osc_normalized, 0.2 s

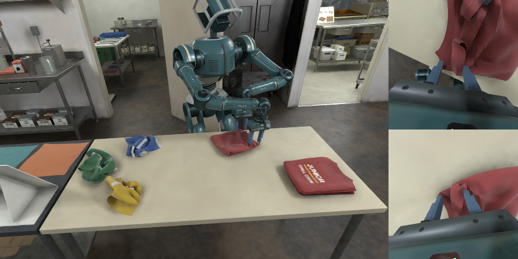R 492 -29 835, 0 -14 -99, -9 -99 14, 50. L 352 -14 836, 15 -15 -98, -11 -98 14, 47. Base. Camera 1206 -729 1524, -76 37 -53, 46 89 -5

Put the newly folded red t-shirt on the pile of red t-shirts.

[0.003, -0.002, -0.030, 0.000, 0.000, 0.000, 0.10, 0.001, -0.009, -0.032, 0.000, 0.000, 0.000, 0.09, 0.000, 0.000, 0.000]
